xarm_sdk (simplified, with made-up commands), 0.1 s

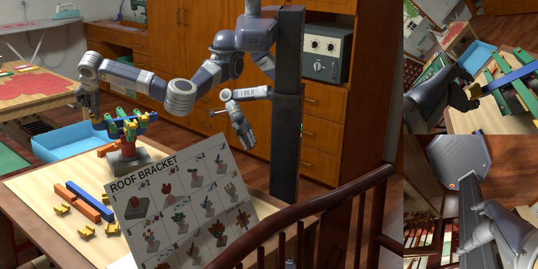R 85 -81 763, -42 90 -13, -31 -27 -91, 96, tips 15 -12 123, 21 106 124, 4 106 125, -13 107 122, -28 104 102. L 506 429 1036, 1 -2 -100, -69 73 -2, 46, tips 15 -16 125, 24 -77 126, 6 -76 125, -10 -40 66, -22 -40 59. Base. Camera -324 1762 1606, 28 -87 -40, -95 -30 -3
right.set_servo_cartesian([85.1, -81.0, 763.1, -98.1, 23.1, 21.6])
right.set_gripper_position(850)
right.move_thumb(15.0, -12.1, 123.1)
right.move_index(21.1, 105.7, 124.2)
right.move_middle(4.0, 106.3, 125.3)
right.move_ring(-12.5, 106.7, 121.6)
right.move_little(-28.1, 104.4, 102.2)
left.set_servo_cartesian([506.3, 429.4, 1035.8, -179.1, -0.4, -136.7])
left.set_gripper_position(404)
left.move_thumb(14.7, -16.2, 124.6)
left.move_index(24.0, -77.2, 125.9)
left.move_middle(6.4, -76.5, 125.1)
left.move_ring(-9.6, -40.2, 65.8)
left.move_little(-21.8, -39.6, 59.3)
base.move(0.0, 0.0, 0.0)

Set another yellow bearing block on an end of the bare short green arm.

right.set_servo_cartesian([85.0, -81.0, 763.1, -98.1, 23.0, 21.6])
right.move_thumb(14.9, -12.0, 123.1)
left.set_servo_cartesian([500.4, 443.1, 1058.8, -178.8, 0.0, -132.7])
left.set_gripper_position(406)
left.move_thumb(14.8, -15.8, 124.6)
left.move_index(23.9, -78.1, 125.9)
left.move_middle(6.4, -77.2, 125.0)
left.move_ring(-9.7, -40.2, 65.9)
left.move_little(-20.8, -38.6, 59.3)
base.move(0.0, 0.1, 0.0)
